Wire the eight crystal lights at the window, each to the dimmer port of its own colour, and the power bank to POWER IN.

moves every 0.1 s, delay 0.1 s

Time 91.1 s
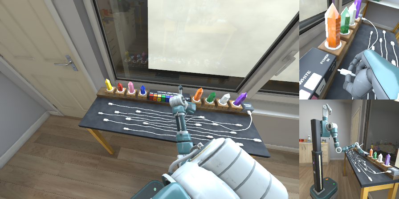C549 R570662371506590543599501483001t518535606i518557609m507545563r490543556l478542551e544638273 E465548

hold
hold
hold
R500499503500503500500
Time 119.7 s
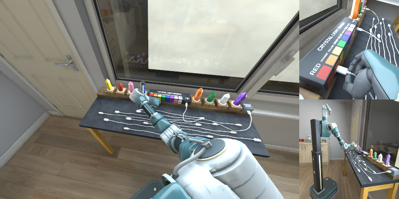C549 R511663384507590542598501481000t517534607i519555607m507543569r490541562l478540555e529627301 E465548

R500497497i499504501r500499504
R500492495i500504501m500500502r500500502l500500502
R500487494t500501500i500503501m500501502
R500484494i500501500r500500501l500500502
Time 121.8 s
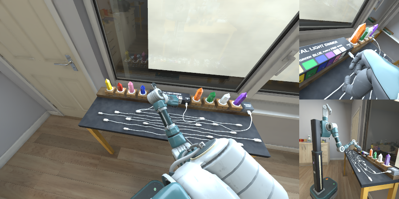C549 R543650369513598517594482530008t518530606i518564607m507543574r490540566l479540559e543636280 E465548

R540499489490485492500
R540499489490486492500
R540500488490486492500
R539500488489485493500
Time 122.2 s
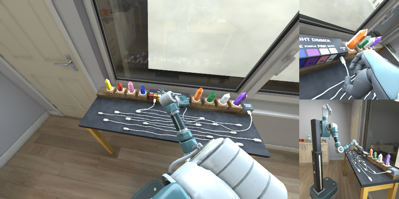C549 R562650365523597505582478554008t518530606i518564607m507543574r490540566l479540559e557635274 E465548

R539499488489485493500
R539499488490485493500
R539499488490485492500e540484483
R540500488490485492500e539481482
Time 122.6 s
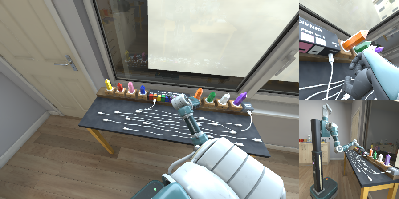C549 R576650361530595498568480571008t518530606i518564607m507543574r490540566l479540559e573630268 E465548

R540500488490485493500e536480482
R538502488489486493500e533480481
R535507488489486493500
R531513490490485493500
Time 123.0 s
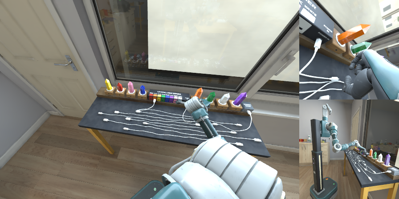C549 R591651356541591491550486585008t518530606i518564607m507543574r490540566l479540559e586622261 E465548

R522520492490485493500
R512525495490485492500
R503526497490485492500
R499524499490485493500
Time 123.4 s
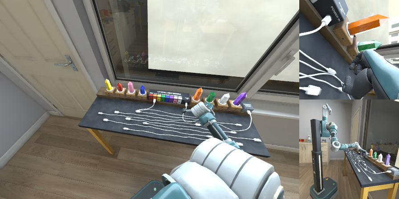C549 R598660355552585489530494595008t518530606i518564607m507543574r490540566l479540559e592617257 E465548

R497520499492489495500
R498516499495493497500
R498509499498496499500
hold
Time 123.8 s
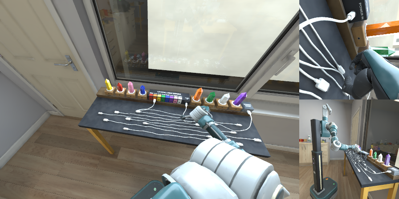C549 R598666354558581488518501598008t518530606i518564607m507543574r490540566l479540559e594615258 E465548

R499500499500500500500
hold
hold
R500499500e494506499
Re479520493
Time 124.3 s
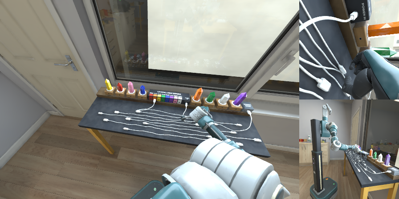C549 R598666355558581488518501598008t518530606i518564607m507543574r490540566l479540559e593616257 E465548

R499498500e465531490
R498498500501500499500e456534491
Re453531495
Re451528498
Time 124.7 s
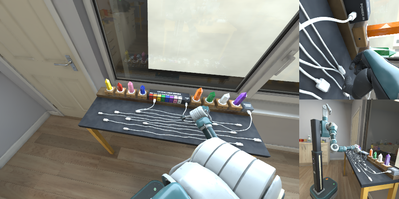C549 R598666355558581489518501598008t518530606i518564607m507543574r490540566l479540559e577629254 E465548

R500499500e450525502
R500499500500500499500e449521506
R500498500e449518510
Re457512510
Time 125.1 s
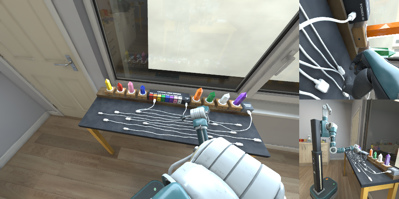C549 R598666355558581489518501598008t518530606i518564607m507543574r490540566l479540559e557637255 E465548

hold
hold
hold
hold
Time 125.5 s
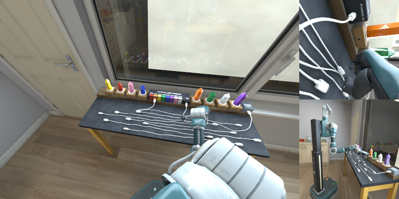C549 R598667355558581489517501598008t518530606i518564607m507543574r490540566l479540559e551639256 E465548

hold
R499500499t500498500i500502500
R499502500500500499500
R498504500500499498500e507499499
R497505501500499498500e511498498
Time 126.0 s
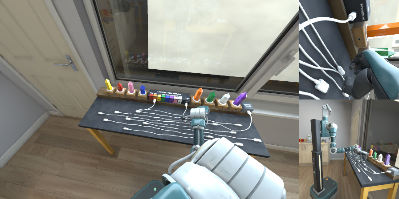C549 R598667355559580489517501599011t518529606i518566607m507543574r490540566l479540559e552639256 E465548

R498505500500499498500e513497497
R498505500500499498500e511497499
R498505500499499498500e511497498
R498505500500498498500e511497499
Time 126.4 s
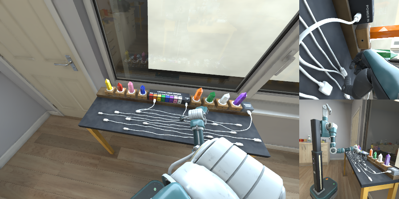C549 R598669355561578489516501599011t518529606i518566607m507543574r490540566l479540559e556638254 E465548

R499505500e511497499
R499506499500499499500e510497499
R499505500e510496500
R499505500e510496500
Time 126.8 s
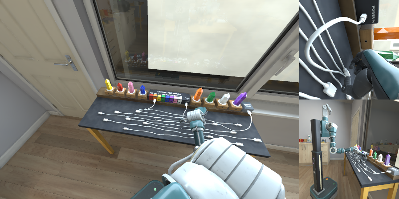C549 R597672356563577490514501599011t518529606i518566607m507543574r490540566l479540559e560637254 E465548

R499505499e510497500
R499505498
R499504499
hold
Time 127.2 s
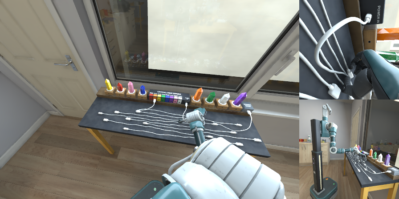C549 R597673356563577490514501599011t518529606i518566607m507543574r490540566l479540559e562636253 E465548

hold
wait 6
Rt500504500i500497500
Rt500505500i500495500
hold
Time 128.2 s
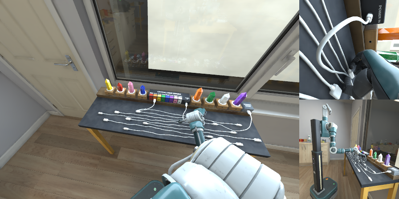C549 R597674356563577490515501599007t517531606i518563607m507543574r490540566l479540559e562636253 E465548

R500499499i500495500
Ri500495500
Rt500502500
Rt500500499i500499499
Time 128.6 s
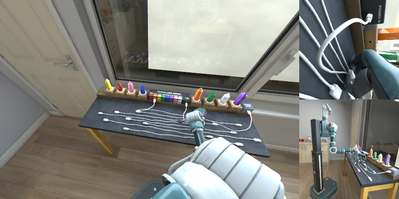C549 R597674356563577490515501599003t517533607i518559608m507543574r490540566l479540559e562636253 E465548

Rt501510495i502490495m500501498r500500498l500500499
Rt503519489i504482489m500500497r500500497l500500497
Rt502517491i503484491m500500497
Rt501512494i502488493m500500497r500500497l501501497
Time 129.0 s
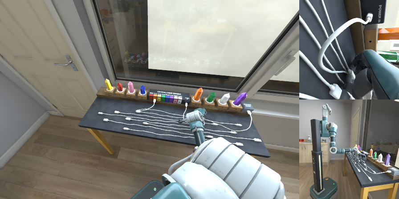C549 R597674356563577490515501599000t518536605i519557607m507543571r490540564l479540557e562636253 E465548

Rt501509496i502490495m500500497r500500497
Rt501511494i500488493m500500497r500500497l501501498
Rt503514493i498487492m500500497r500500497l500500498
Rt502515491i501484490m500500497l500500498
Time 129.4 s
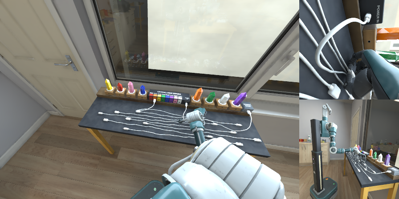C549 R597674356563577490515501599000t517536605i519557608m507543568r490540561l479541555e562636253 E465548

Rt501511495i502488494m500500497r500501497l500500498
Rt501510495i502489494m500500497l500500498
Rm500501498r500501498l500501498
Rr499501498
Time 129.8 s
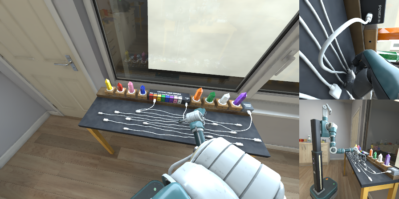C549 R597674356563577490515501599000t518536605i518557608m507544563r490542556l478542551e562636253 E465548

Rm500501499l500501499
hold
R499500500r500502499
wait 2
Rt502512494i503487493
Rt501509496i502490495m500500501r500499501l500499501
Rt501502499i501498498m500499506r500498504l500500503
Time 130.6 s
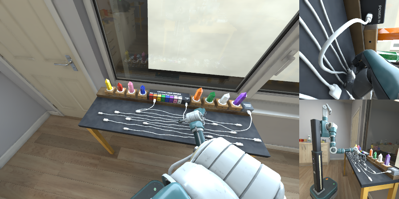C549 R597674356563577490515501599000t518536605i518557608m507545563r490543556l478542551e562636254 E465548

Rt500496501i500505500m500498508r500499506l500499505
Rt500494501i499507500m500500506r500499506l501498505
Ri499507500m499500506
R499500499t500496501l500500502
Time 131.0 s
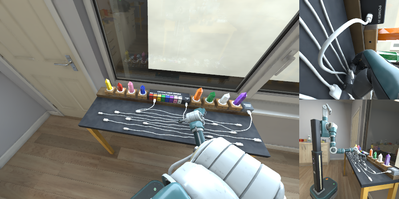C549 R597674356563577490514501599008t518530606i518563607m507544571r490541562l478540556e562636254 E465548

Rr500500502l500500502
Ri500499500r500500502
R500499499t500501500r500499503l501499502
Rt501505498i501496498m500500498r500499500l501500500
R501497499m501500497r500500497l501500497
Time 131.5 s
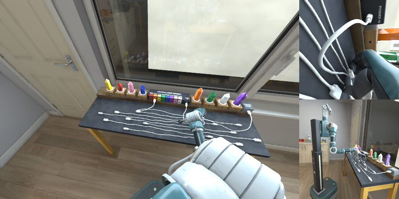C549 R597674356563577490515501599008t517531606i518564607m506543573r490540565l479539559e562636253 E465548

Rt500499501i500500501m500500501r500500501l500500501
R500497499t500497501i499502502r500500502
Rr500500502l500500502
Rr500500501
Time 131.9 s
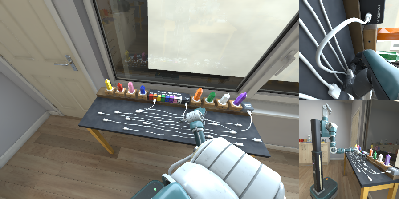C549 R597673356563577490515501599008t518530606i518564608m506543574r490540566l479539560e562636253 E465548

hold
hold
Rt500504500i501496500
Rt500505500i501495500
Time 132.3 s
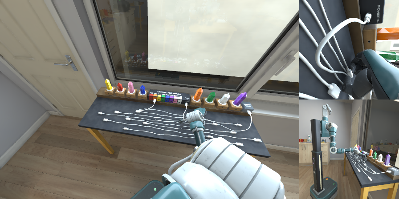C549 R597673356563577490515501599006t518532606i518562608m506543574r490540566l479539559e562636253 E465548

Ri500495500
Ri500495500
Rt500499500i500497500
Rt500503497i501494496m500500499r500500499
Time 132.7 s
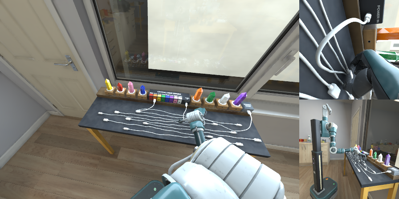C549 R597673356563577490515501599002t518534606i518558609m506543574r490540566l479539559e562636253 E465548

Rt502513492i503487491m500500497r500500497l500500497
Rt503521487i505481486l501500497
Rt503521487m500500497r500500497
Rt502523486i505479486m500500497r500500497l501501498
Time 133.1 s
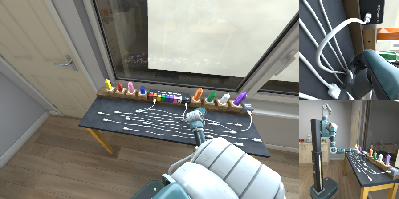C549 R597673356563577490515501599001t519534606i519557607m506543570r490540563l479539557e562636253 E465548

Rt502524485m500500497r500500497l501500498
Ri505479485m500500497r500500497l500500498
R500500500m500500497r500500497l500500498
hold
Rt501523483m500500497r500501497l500501498
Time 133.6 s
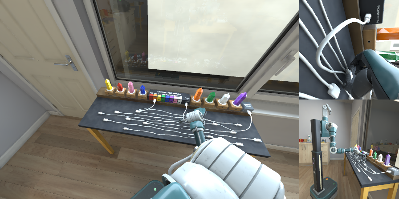C549 R598673356563577490514501599000t519535607i518557608m506543566r490540559l479540553e562636254 E465548

hold
hold
R500490499i505478484m500501499r499501499l500501499
R500480499500499500500
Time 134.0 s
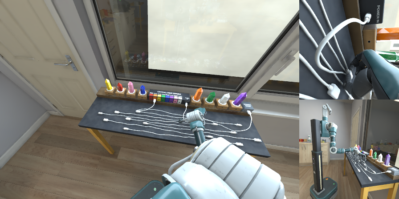C549 R597672356563577490514501599000t519535607i518557608m506543564r490541557l479541552e562636254 E465548

R500477499500492500500
R500483497500485500500m500501499r500502499
R500486496500481500500
R500486496500481500500
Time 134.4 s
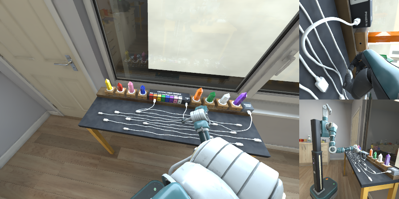C549 R598664356564577501498501600001t519535607i519557608m506545563r490543556l478542551e571632249 E465548

R499485497500481501500
R499485498500480501500
R498485500500480501500
R496486501500480500500
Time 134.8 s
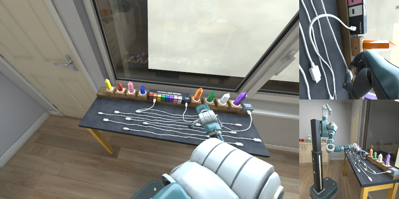C549 R597658356560578520467501594001t519535607i519557608m506545563r490543556l478542551e584622243 E465548

R493488503500481500500
R492490504500481501500
R492493505500481501500
R492496506500480501500
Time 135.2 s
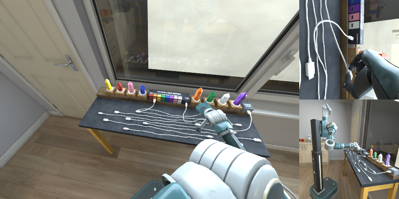C549 R594654359553578534446501584001t519535607i519557608m506545563r490543556l478542551e598610242 E465548

R491499506500480501500e529463511
R492499506500480500500e526463514
R493500505500481500500e524462517
R493500505500481500500e524457522
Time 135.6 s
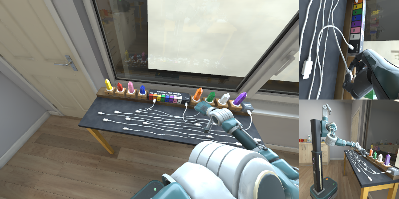C549 R590654362540578548423500563001t519535607i519557608m506545563r490543556l478542551e608595247 E465548

R495500505500483501500e521455526
R496500505500485501500e516460527
R498501505500486500500e509475521
R498501505500484499500e499504510
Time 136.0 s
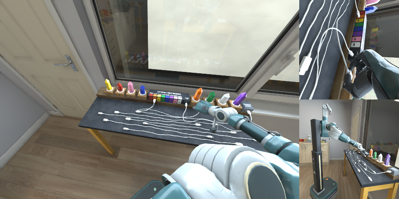C549 R588654365528578556410500545001t519535607i519557608m506545563r490543556l478542551e614581256 E465548

R496500506500482499500e489530501
R495500506500480501500e483543500
R496501508500482501500e484537507
R499501511500488501500e489522514
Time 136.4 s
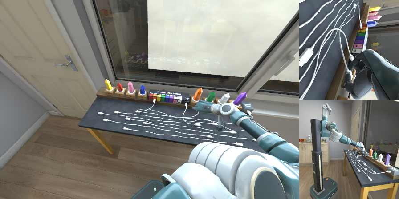C549 R587654367513578561403499523001t519535607i519557608m506545563r490543556l478542551e609593256 E465548

R500501512e495510516
Re498503511
R499500501500500499500
hold
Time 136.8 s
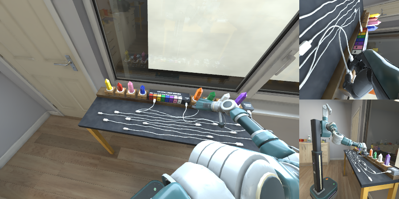C549 R587655370510578562402499518001t519535607i519557608m506545563r490543556l478542551e608595260 E465548

hold
R499504502500498500500
R499509504499496500500
R498511506499495500500
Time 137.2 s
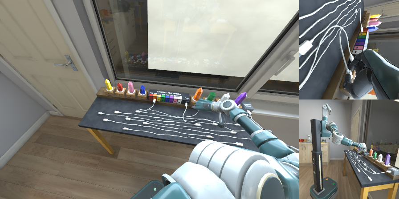C549 R587656371509578562401499516001t519535607i519557608m506545563r490543556l478542551e607596261 E465548

R498511505500496500500
R498509504500496500500
R498507502500497500500
R499503503
